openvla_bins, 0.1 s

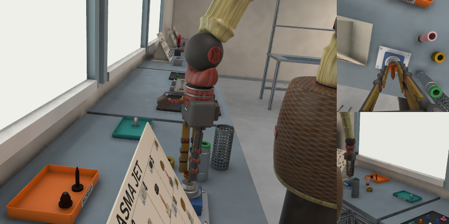R 54 136 714, -7 95 32, -20 -32 92, 28. Camera 460, 8 -95 -31

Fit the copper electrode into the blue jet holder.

128 130 129 128 128 128 2
